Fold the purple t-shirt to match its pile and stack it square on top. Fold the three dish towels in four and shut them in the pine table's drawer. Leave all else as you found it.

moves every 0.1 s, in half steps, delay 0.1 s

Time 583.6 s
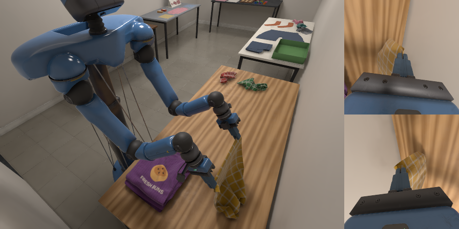C543 R536673331551579466435562545002e449676380 L576673391551578464564438455003e500676455

B500514500
B500521500
B500527500
R499500503 B500532500
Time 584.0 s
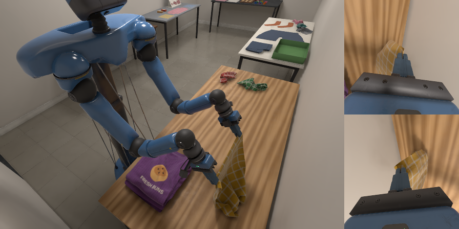C543 R539674336552579466436562545002e452676384 L580673396551578465564438455003e504676459

B499537500
B499542500
B500547500
B500551500
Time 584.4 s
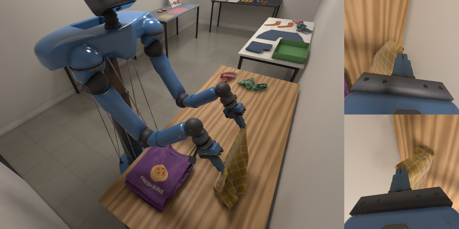C543 R549673351551579466436562545002e461676398 L590673411551578465564438455003e513676473

L503504505 B499554500
B499557500
B500560500
B500563499
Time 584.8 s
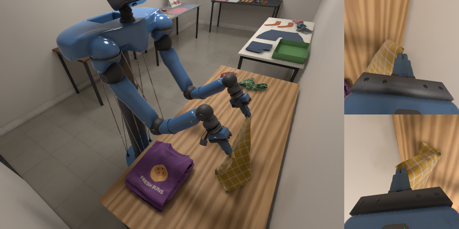C543 R563673372551579466435562545002e474676418 L604673432551578465564438455003e526676493

B500564499
B499564500
B499564501
B499564500
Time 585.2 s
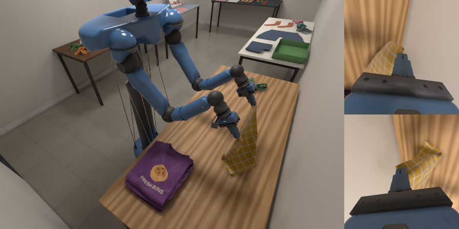C543 R579674396551579466435562545002e490676442 L620673456551578464564438455003e542676517

B500563500
B500561500
B499559500
B499557499
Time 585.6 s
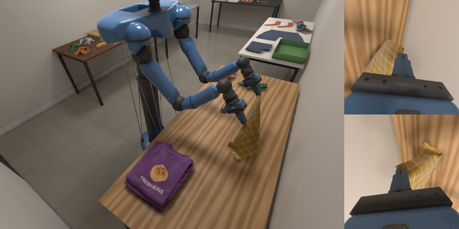C543 R595673420551579465435562545002e506676465 L636673479551578464564438455003e558676541

B500553500
B500549500
B499545500
B499540500
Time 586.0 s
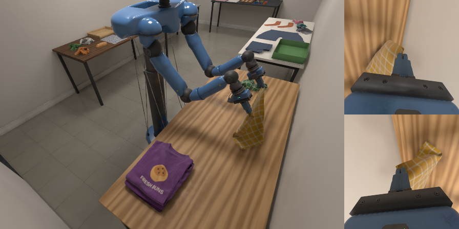C543 R607673439551579465435562545002e520676485 L649673499551578464564438455003e571676561

B500535500
B500530500
B500524500
B500517500
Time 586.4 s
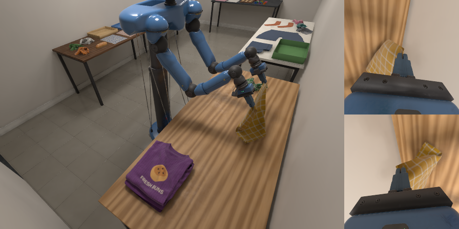C543 R617673453551579465435562545002e530676501 L658673512551578464564438455003e581676576

B500511500
B500505500
hold
hold
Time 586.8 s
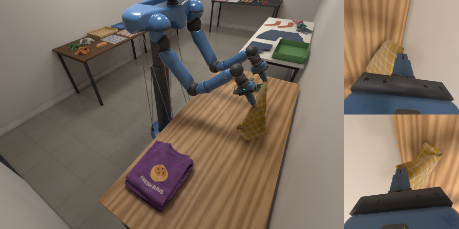C543 R618673455551579465435562545002e532676504 L659673515551578464564438455003e583676579

hold
hold
hold
R501498502500500500500 L501500502500500500500
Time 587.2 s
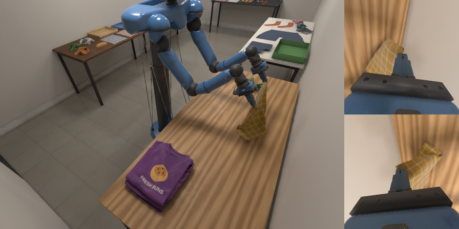C543 R618673455551579466436562545002e531676503 L659673514551578464564438455003e583676578

hold
L498500501
R496502498
hold
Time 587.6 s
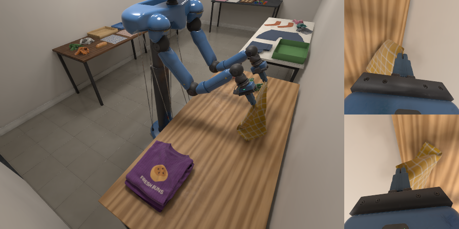C543 R618673455552579466436562545002e532676503 L659673514551578464564438455003e583676579

hold
hold
hold
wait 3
R484508508499500503500 L485508510501500502500
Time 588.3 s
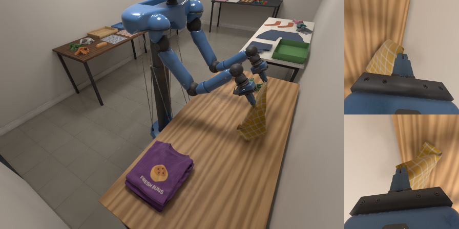C543 R618673455552579466436562545002e532676503 L659673514551578464564438455003e583676579

R469516521501500504500 L469516521502500503500
R455524533503500505500 L454524529503500505500
R447532539505500507500 L444534536503498505500
R445538540503502508500 L443538537503498505500
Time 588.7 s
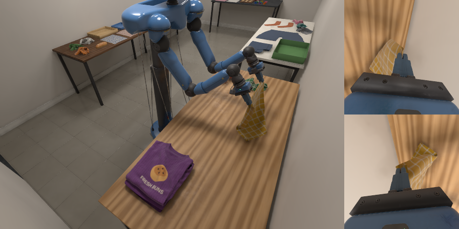C543 R612676459550580467434560546002e528680506 L653676518549580465566440454003e579680581

R447542539503502508500 L446542534505500507500
R452544535506500508500 L449546532506500508500
R455548533507500510500 L451548531507500510500
R457552532507500510500 L454552529508500512500
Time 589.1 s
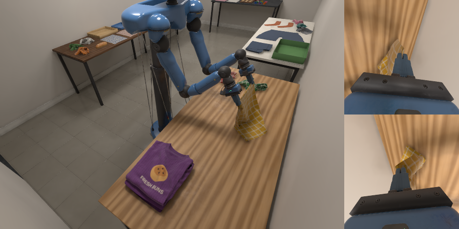C543 R600685468545584469431555548002e518687512 L641686526545583468569445453003e570687589

R455556530507500510500 L457556529507500510500
R457560529507500510500 L457558529507500510500
R460560527507500510500 L460558527507500510500
R470548520506500508500 L470548520506500508500
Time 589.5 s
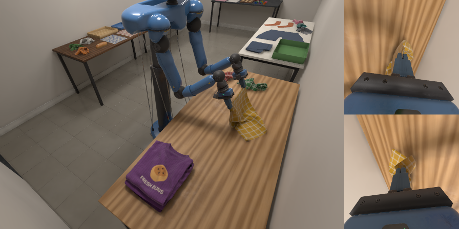C543 R591698475538588473428547551002e508692517 L631698533539588473573453450003e562692596

R483534514505500507500 L482534512503500505500
R493518507 L492518506502500503500
hold
L500500500
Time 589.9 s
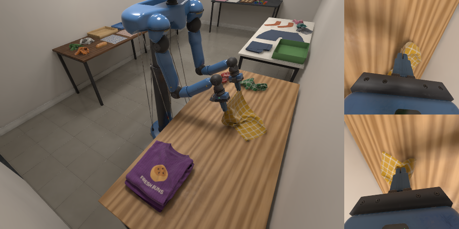C543 R586706478534591476426542552002e503694520 L626706536535591476575457449003e558693600

hold
hold
hold
R497500499
hold
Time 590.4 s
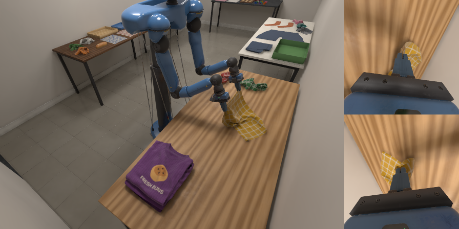C543 R586706478534591476426542552002e503694520 L626706536535591476575458449003e558693600

hold
R500498500
hold
hold
hold
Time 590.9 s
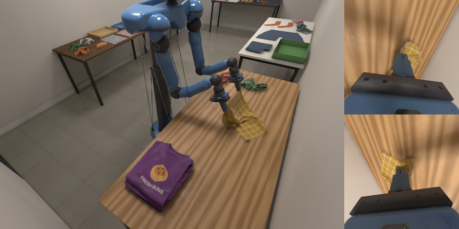C543 R586706478534591476426542552002e503694520 L626706536535591476575458449003e558693600

B498499500
B493499500
B484500500
B474501500
R493494505499498498500 B466500499
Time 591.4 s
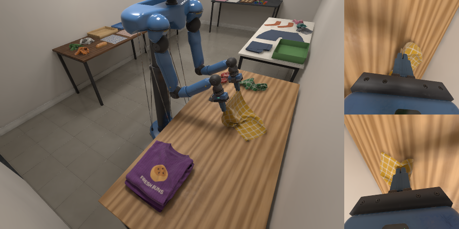C543 R584707479534591476425542552002e500694521 L624707537534591476575458448003e556693601

B458500499
B452500500
L496498501 B446500500
B442500499
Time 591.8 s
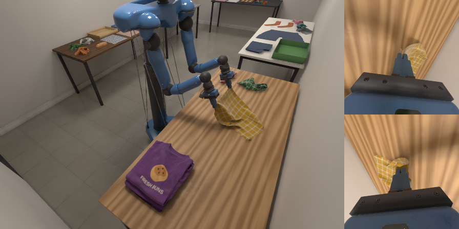C543 R568706490535591476425542551002e485694532 L609706547534591476575458448003e541693612

B438500499
B435500500
B433500500
B432500499
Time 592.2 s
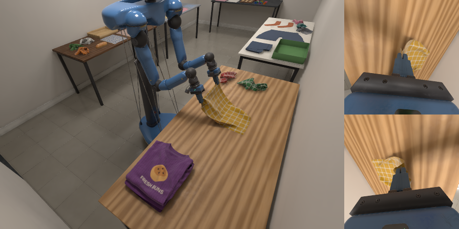C543 R545706505535591476426542552002e462694547 L586706563534591476575458448003e518693627

B434500499
B436500499
B439500499
B443500500
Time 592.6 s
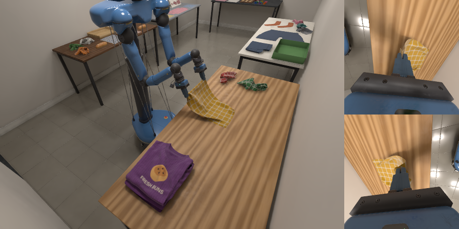C543 R520706522535591476426543552002e437694564 L560706580535591475574458448003e493693644

B448500500
B454500500
B461500499
B469500499
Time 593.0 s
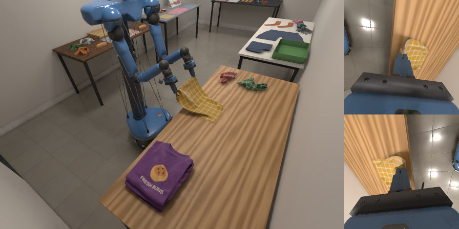C543 R500706536535590475426543552002e417694578 L541706593535591475574457448003e474693658

B478500500
B487500500
B495500500
hold
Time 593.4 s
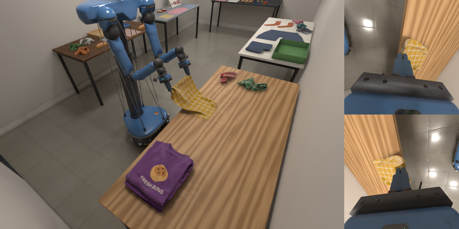C543 R491706542535590475426543552002e408694584 L532706599535590475574457448003e465693663

hold
hold
hold
hold
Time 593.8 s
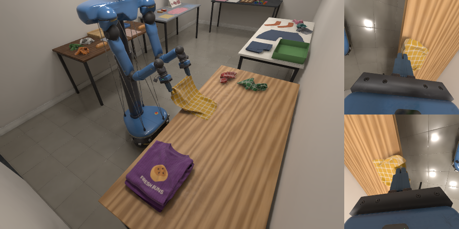C543 R492706541534591476426542552002e409694584 L532706598534591476574458448003e465693663

B500500500
hold
hold
hold
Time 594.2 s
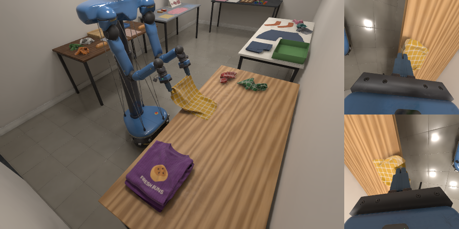C543 R491706541535591475426542552002e408694584 L532706599534591475574458448003e465693663

hold
hold
hold
hold
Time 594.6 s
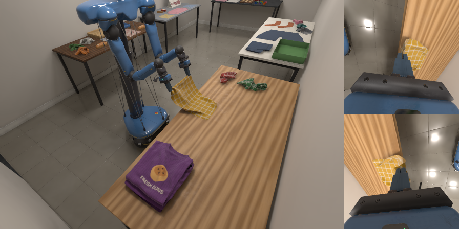C543 R491706541535591476426542552002e408694584 L532706599534591475574458448003e465693663

R502478499497500495500 L502478499497500495500
R505454497493500490500 L503454498493500490500
R507432495491500487500 L505432497491500487500
R507418495487500482500 L508416497487500482500
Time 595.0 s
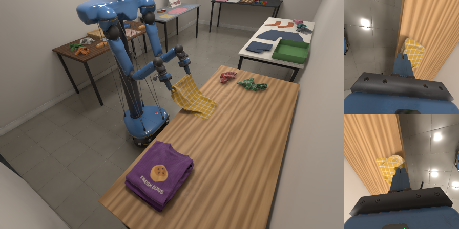C543 R492701541538589473428546551002e409694583 L533701598538589473573454449003e465693663

R508412494486500480500 L509410496486500480500
R510410493486500480500 L510410493486500480500
R512410492487500482500 L512412492487498482500
R512412492487500482500 L512410492487498482500
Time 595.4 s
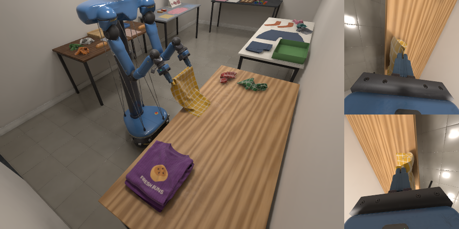C543 R494679539551578464436563545002e415692581 L535680597551578464564437455003e469691658

R510412490487500482500 L512410492487500482500
R512410492487500482500 L512410492489500481500
R513410491487500482500 L513410491487500482500
R515410490486500483500 L515410490486500480500
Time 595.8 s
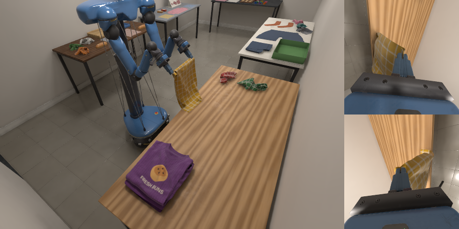C543 R496662538560568458445573539002e421689579 L537662596560568458556427461003e473689653

R515410490486500483500 L516412489487500482500
R515414490487500482500 L515414490487500482500
R513432491490500485500 L512432492490500485500
R508454494493500490500 L508452494493500490500
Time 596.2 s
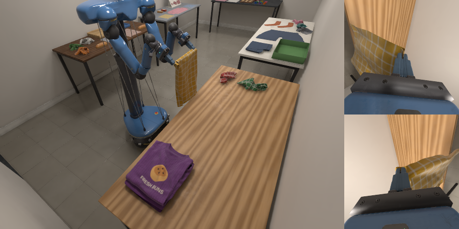C543 R500640535569553451456585530002e432682575 L541640593569553452544415469003e480682644

R503476498 L505476497497500495500
hold
R500500500499500498500
hold
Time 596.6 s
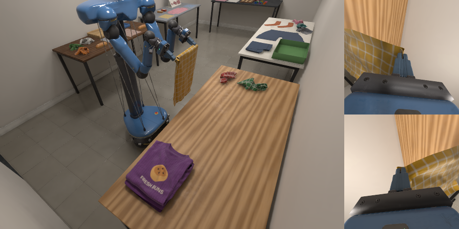C543 R501636534571550450459587529002e433681574 L542636592571550450541413471003e481681643

hold
L498498501
hold
hold
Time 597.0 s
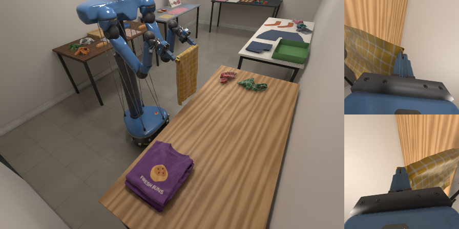C543 R501636534571550450459587528002e433681574 L542636592571550450541414471003e481681643

hold
hold
hold
hold
